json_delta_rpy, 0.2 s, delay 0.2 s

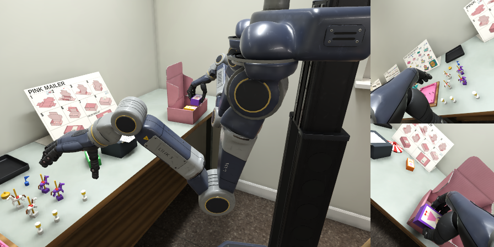R 293 -528 922, 9 0 -100, 98 -18 9, 41, tips 15 19 124, 20 75 125, 4 75 125, -12 75 122, -28 74 109. L 522 217 974, 34 0 -94, -94 0 -34, 96, tips 15 12 123, 21 -104 125, 4 -106 125, -13 -107 122, -28 -104 102. Base. Camera 144 687 1324, 16 -90 -41, -99 -17 -2

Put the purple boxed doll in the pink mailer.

{"right": {"position": {"x": 29.9, "y": -5.4, "z": -6.8}, "rotation": {"roll": 0.0, "pitch": 1.5, "yaw": -1.1}, "grip": 0.27}}
